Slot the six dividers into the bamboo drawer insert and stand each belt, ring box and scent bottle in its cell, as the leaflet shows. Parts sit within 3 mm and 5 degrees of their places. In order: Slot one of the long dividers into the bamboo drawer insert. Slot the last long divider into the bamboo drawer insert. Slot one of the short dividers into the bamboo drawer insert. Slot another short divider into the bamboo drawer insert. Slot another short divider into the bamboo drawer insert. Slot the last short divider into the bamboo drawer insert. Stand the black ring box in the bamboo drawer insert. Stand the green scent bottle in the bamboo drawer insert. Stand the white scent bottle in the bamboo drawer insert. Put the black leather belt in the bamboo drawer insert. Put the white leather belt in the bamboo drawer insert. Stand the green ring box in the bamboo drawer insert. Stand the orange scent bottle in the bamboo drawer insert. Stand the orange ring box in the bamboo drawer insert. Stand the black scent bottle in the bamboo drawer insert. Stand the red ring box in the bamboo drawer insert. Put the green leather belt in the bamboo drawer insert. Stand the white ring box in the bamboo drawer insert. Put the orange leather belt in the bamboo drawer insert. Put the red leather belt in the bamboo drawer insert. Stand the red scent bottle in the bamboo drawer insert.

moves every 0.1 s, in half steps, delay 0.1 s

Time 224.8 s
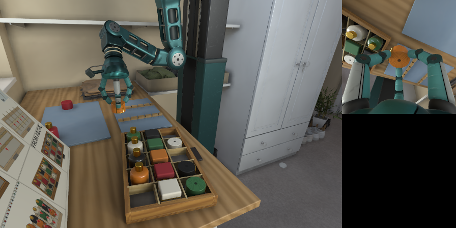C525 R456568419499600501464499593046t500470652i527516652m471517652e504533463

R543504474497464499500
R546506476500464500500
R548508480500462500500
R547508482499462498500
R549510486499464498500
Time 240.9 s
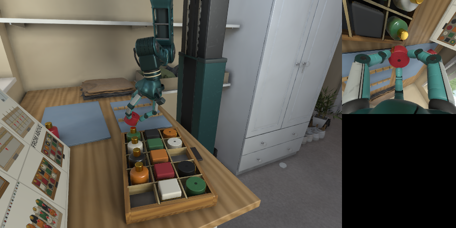C525 R472578416452588499412452500046t500470652i527515652m471517652e495531481

R591486458500504478500i489495496m515495495
R583490443500492473500i489495496m515495495
R573494433501484472500i489495496m515495495
R563496427501480472500i489495496m515495495
R555498424503478471500i489495496m515495495
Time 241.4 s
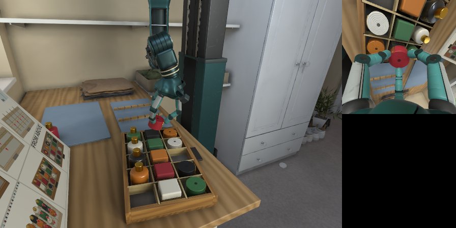C525 R494576403471596499404471496046t500470652i527515652m471517652e489534468

R554500422503478471500i489495496m515495495
R554504422503478471500i489495496m515495495
R552510426504482473500i489495496m515495495
R544518437504486478500i489495496m515495495
R527528461502492486500i489495496m515495495
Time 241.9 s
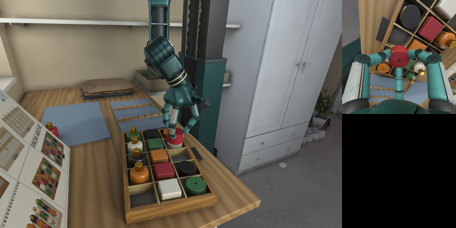C525 R508577383495600499403495478046t500470652i527515652m471517652e491534446

R511534483501496493500i489495496m515495495
R503522496i489495496m515495495
R500508500i489495496m515495495
Ri489495496m515495495
Ri489495496m515495495
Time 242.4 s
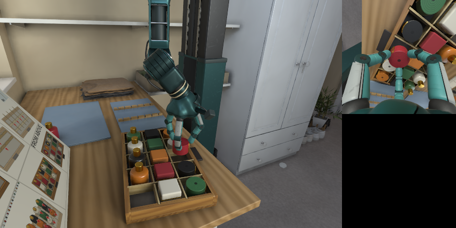C525 R511583380500600500403500475046t500470652i527515652m471517652e491534440

R500500500i489495496m515496495
R500512500i489495496m515496495
R500526500500498500500i489495496m515496495
R497536499i489495496m515496495
R497536499i489495496m515496495
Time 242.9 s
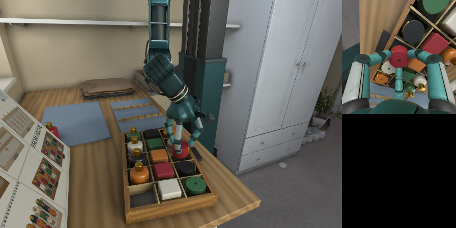C525 R511587379500600500403500474046t500470652i527515652m471517652e491534441

R499530498i489495496m515496495
R500520500i489495496m515496495
R500510500i489495496m515496495
Ri489495496m515496495
Ri489494496m515496495
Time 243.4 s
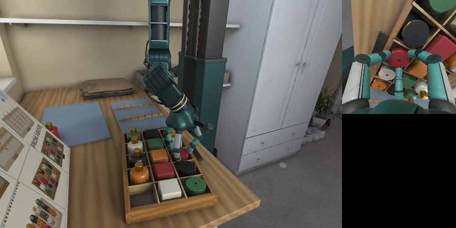C525 R511592379500600500403500474046t500470652i527515652m471517652e491534441

Ri489494496m515496495
Rt500507498i491496498m511497497
Rt500502499i497499499m504499499
Rt500499500i501500500m499500500
Rt500499500
Rt500498500i501501500m499501500
Rt500498500i502501500m498501500
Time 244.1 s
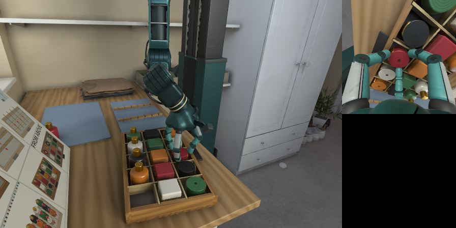C525 R511592379500600500403500474049t500468652i528516653m470517652e491534441

Rt500496500i503502500m497502500
Rt500496500i503502500m499501500
Ri503502500
Ri503502500
R500498500
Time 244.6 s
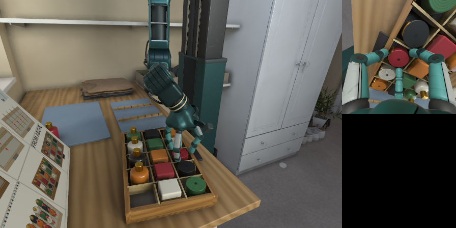C525 R511592379500600500403500474056t500463652i531518652m468518652e491534441

R500482500i502501500
R498466501t500502500i498499500m502499500
R487462497500510500500t500508500i492496500m507496500
R475466495500522500500t500512500i490494500m510494500
R459472499500530500500t500508500i493496500m506496500
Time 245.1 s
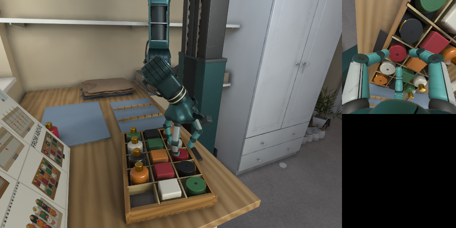C525 R508585379500600500402500482043t500471652i527515652m474515652e490534441

R445478503500534500500t500503499i495497498m505497498
R430484513500536500500t500501500i499499500m502499500
R419486522500536500500t500501500i498499500m502499500
R414490529500536500500t500505498i494497498m505497498
R410490531501536502500t500501500i499500500m501500500
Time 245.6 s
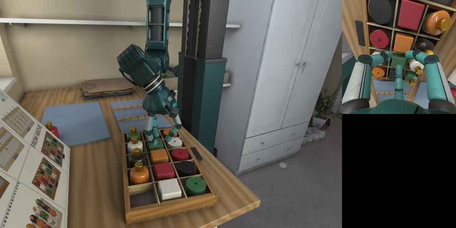C525 R490581383501600499401501514031t500476652i521512652m480512651e488535448

R409492533501536502500i499500500m501499500
R409494533501536502500t500503500i496498499m504497499
R408494536501536502500t500499500i501500500m499500500
R406494535501536502500t500503499i496498499m504498499
R407494537501536502500t500499501i502501502m497502502
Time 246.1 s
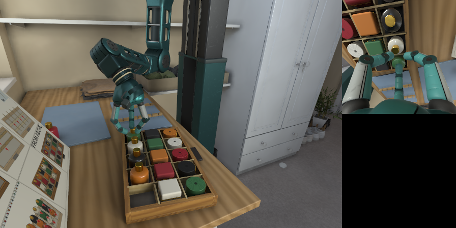C525 R466579392501600499411501546027t500477651i519511651m482510651e488535452

R407494537501536502500t500499501
R404494536502536504500
R402494537502536504500
R400496538501534502500
R399496536501534502500
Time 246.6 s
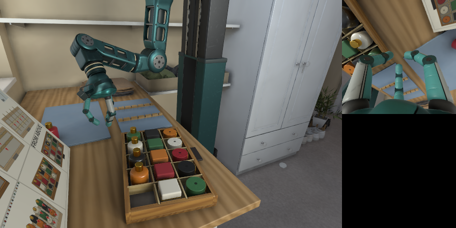C525 R443577402500600499428501570030t500476652i520512653m479512653e484535451

R399496536501536502500
R398496534501536502500
R398496533501534502500
R399498532501534502500
R399500527501534502500
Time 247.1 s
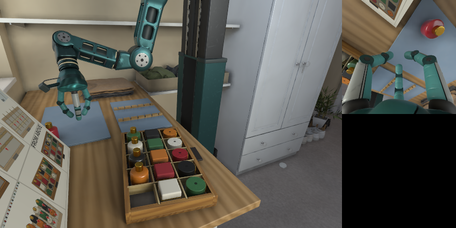C525 R414576412500600499457501590030t500476652i520512653m479512653e468532448

R402502519501532502500
R414508504501530502500
R431514488501526502500
R451516478501520502500
R466514477501514502500
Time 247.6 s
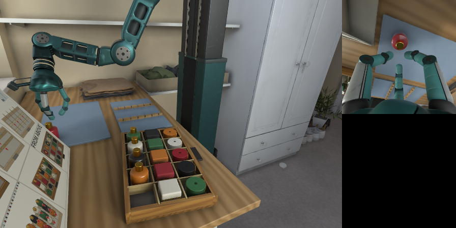C525 R394578413500600500479500598030t500476652i520512653m479512653e455527447

R484508486
R495502494
R500500500498500501500
hold
hold
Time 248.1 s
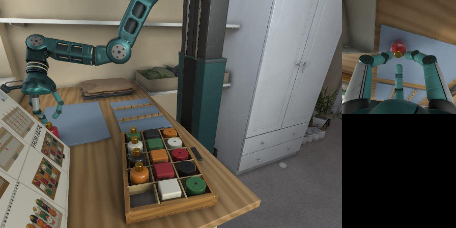C525 R391580411500600500484500599030t500476652i520512653m479512653e452525445

R501516497
R502532495
R502534495
R499526498
R500514500
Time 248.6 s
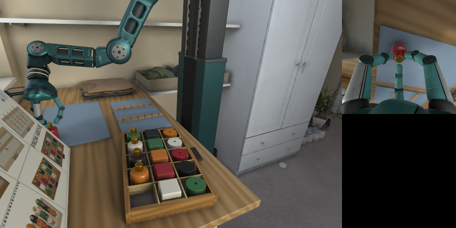C525 R391586410500600500484500599030t500476652i520512653m479512653e452525445

hold
hold
Rt500503500i497498500m503498500
Rt500505500i495497500m505497500
Rt500505500
Rt500505500i495497500m505497500
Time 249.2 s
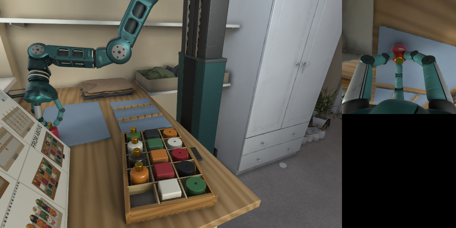C525 R391587410500600500484500599025t500479652i518510653m482511653e452525445

Rt500505500i499499500m505497500
Rt500501500m505497499
Rt500503498i494497497m504497497
Rt500506497i489494495m508495495
R500498500
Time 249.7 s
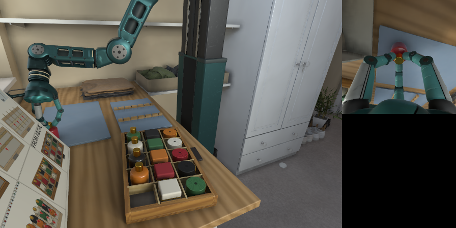C525 R391587410500600500484500599018t500483652i515509653m486508653e452525445

R500484500
R500466500i492495496
R507448501500504500500
R521438501500508500500t500506497i491495495
R549440499500518500500t500507497i490494495m509495495
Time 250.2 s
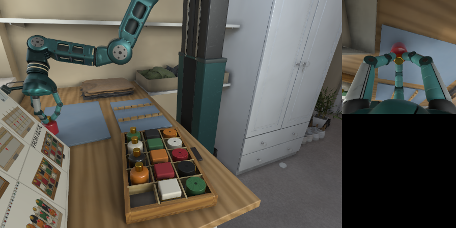C525 R393577410499600500487500599017t500483652i515508653m486508653e454526445

R577448496500528500500t500508496i489493494m510494494
R593458484502526499500m511494494
R596466468502520499500t500508496i488493494
R590476451
R585484438499500498500
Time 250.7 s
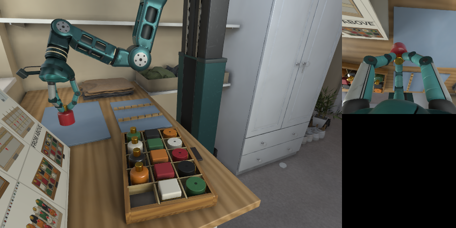C525 R416566404499600501505499600016t500483652i515508653m486508652e472533447

R579490430499494498500
R577494427499490498500
R576496425499488498500
R575496423499486498500
R574496421500488500500
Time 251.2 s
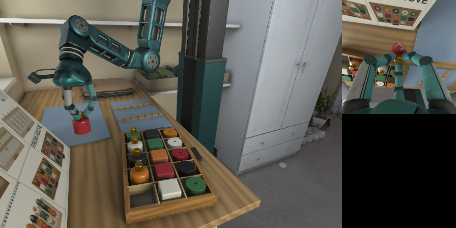C525 R434565386500600501498499600016t500483652i514508653m486508652e478533445

R574500421498488501500
R575502423497488499500
R576502425499490498500
R577504427499492498500
R578508428497494499500
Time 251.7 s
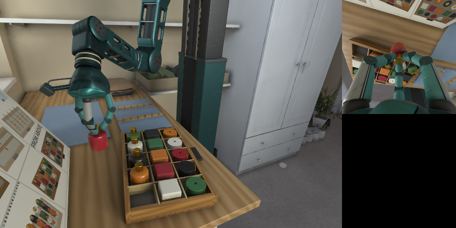C525 R454565365499600501488499599016t500483652i514508653m486508652e480532438

R581512431497494499500
R582514433
R581518435500498500500
R579518439
R573520445
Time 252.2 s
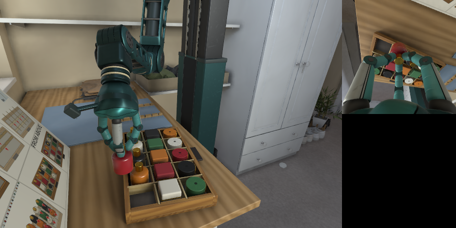C525 R477570346499600501484499599016t500483652i514508653m486508652e485529425

R562522454
R541526470
R521526485497500499500
R506518495
R500506500
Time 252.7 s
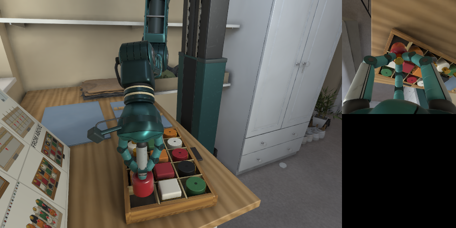C525 R486576338499600500484499599016t500483652i514508653m486508652e488527420

Ri489492494m510494495
Ri489492494
R500502500i489492494
R498514501i489492494
R496528502i489492494
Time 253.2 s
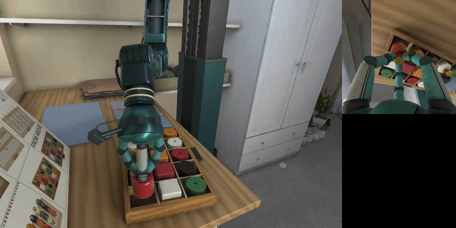C525 R486577338500600500484500599016t500483652i514508653m486508652e488527421

R496538502i489492494
R497540504i489492494
R499534503i489492494
R500522500i489492494
R500510500i489492494
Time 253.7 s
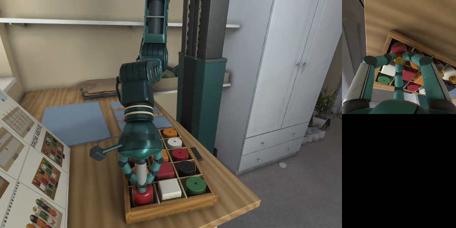C525 R486587339500600500484500599016t500483652i514508653m486508652e488528422

Ri489492494
Ri489492494
Ri489492494
Rt500506497i492494495m508495496
R500502500t500502499i497498499m503498499
Rt500499500i501500500m499500500
Rt500499500i501501500m499501500
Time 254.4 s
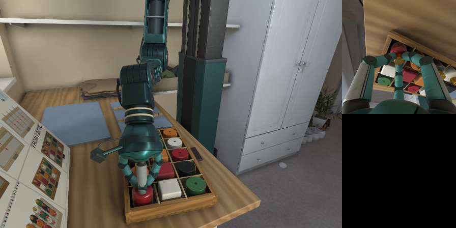C525 R486587338500600500484500599018t500483652i515509653m485508653e488528422

Rt500498500i502501500m498501500
Rt500498500i502501500m498501500
Rt500497500i502501500m498501500
Rt500499500i502501500m498501500
R500496500t500499500m498501500
R500480500
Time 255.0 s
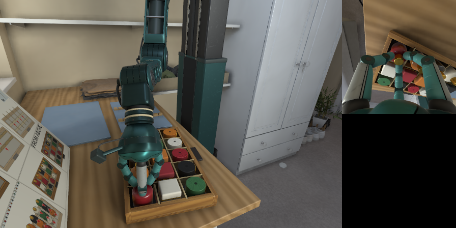C525 R486587338500600500484500599025t500479652i518510653m482510653e488528422

R500462500500498500500
R501456502500492500500
R504460503500484500500t500497501i503501500m498501500
R505474506500476500500t500492501i507504500m493504500
R508490507500468500500t500487500i511506500m489506500
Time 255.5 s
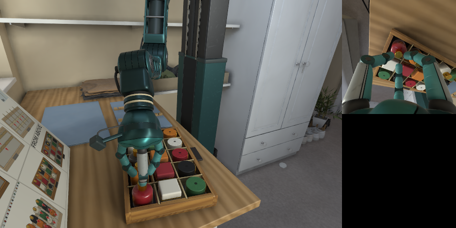C525 R486578339499600499476500597029t500477653i520511653m480511653e487528422

R509500509500464500500
R509500509500462500500
R510502511500462500500
R510502511498464501500
R513502511498464501500
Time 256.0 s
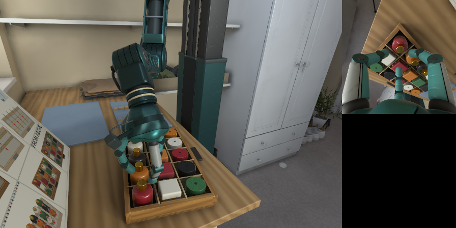C525 R488578341499600499448501586052t500465652i530517653m470517653e487528422

R515502515500464500500
R517502516500464500500
R521502519500462500500
R525502523497462499500
R529502526497464499500
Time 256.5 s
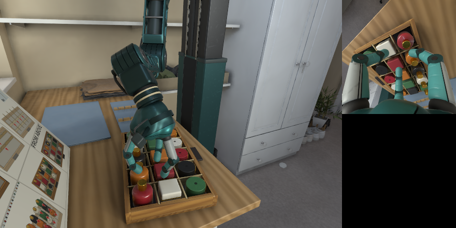C525 R493578345499600498423501564053t500465652i530517653m470517653e487528423

R531502529500464500500
R531502529500464500500
R533502530499464498500
R533502530499464498500
R533504530499462498500
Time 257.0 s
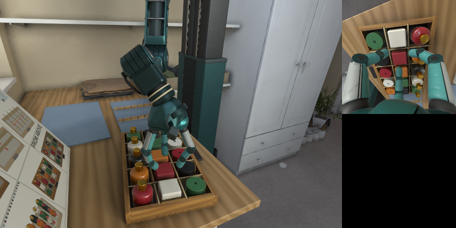C525 R502579353501600495405502532053t500465652i530517653m470517653e489530427

R533504530500462500500
R532502531500464500500
R531502529499466498500
R529502526499468498500
R525502523500472500500
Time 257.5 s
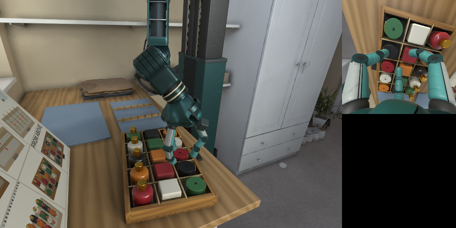C525 R510579360503600495400503502053t500465652i530517653m470517653e490531429

R518502518500478500500
R514502513500484500500
hold
hold
hold
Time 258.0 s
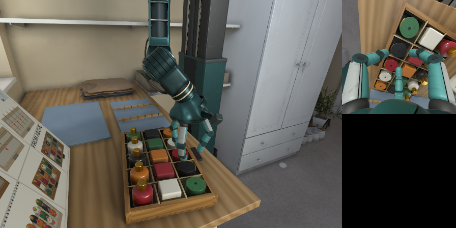C525 R514580364503600495401502484053t500465652i530517653m470517653e491531430

R500516500
R502532499
R503544501
R502546499
R500538500
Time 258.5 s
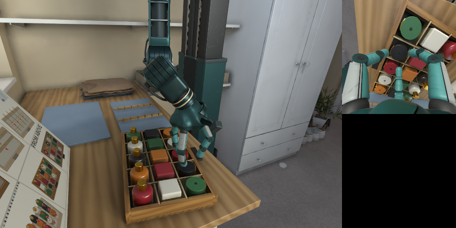C525 R515586364503600495401503484053t500465652i530517653m470517653e492531430

R500526500
R501514497
R504504495
R507500492
R507502492
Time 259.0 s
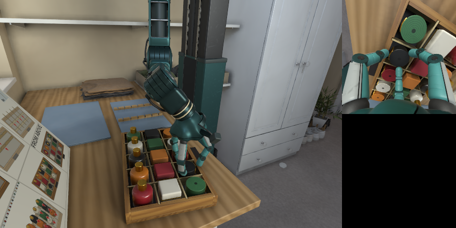C525 R515592363503600495401502484053t500465652i530517653m470517653e492531429

hold
R502500499
R497496504
R497488506
R496474505
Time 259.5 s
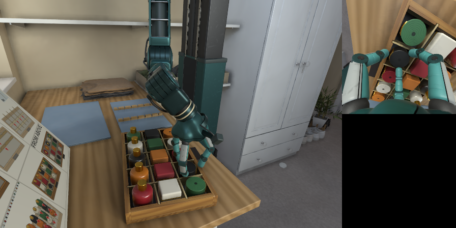C525 R516591363503600495401502484053t500465652i530517653m469518653e492531429

R497460504
R498450501
R500450500
R500466500
R500488500
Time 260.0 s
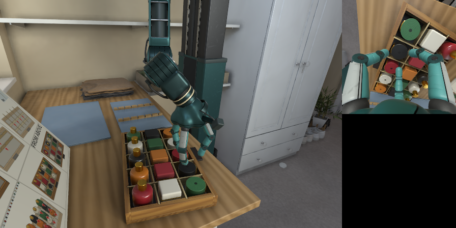C525 R515581363503600495401503484053t500465652i530517653m470517653e492531429

hold
hold
R500484500
R503466501t500498500i503501500m498501500
R511450503500504500500t500492500i507504500m493504500
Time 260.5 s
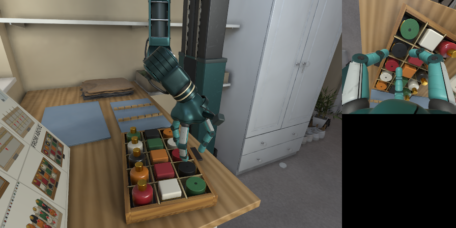C525 R515578363503600495401503484053t500465652i530517653m470517653e492530428

R520442508502510499500t500487500i512507500m488507500
R532432515503518501500t500484500i514508500m486508500
R544428520504524503500t500484500i514508500m486508500
R550426524504528503500t500490500
R548428523505528502500
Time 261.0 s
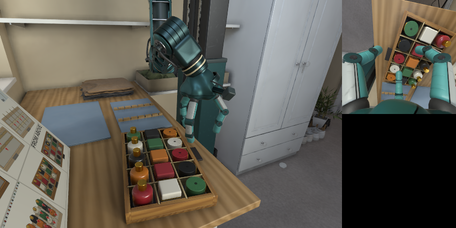C525 R522563366502600496400502496088t500447653i545526653m455526653e494530428

R541436519505524502500i502501499
R535446516505520502500
R529458512503514501500
R521468510502510499500
R510484506
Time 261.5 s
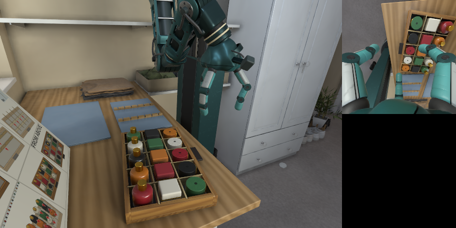C525 R532547371500600499401500516099t500442653i550529652m450529653e499529425

hold
R500500500
hold
hold
hold
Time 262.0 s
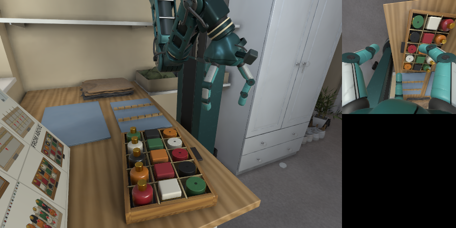C525 R534545372500600500402500518099t500442653i550529652m450529653e500528424

hold
hold
hold
hold
hold
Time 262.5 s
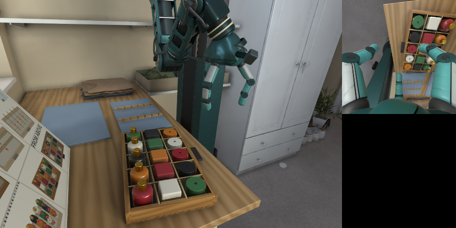C525 R534545372500600500402500518099t500442653i550529652m450529653e500528424

done
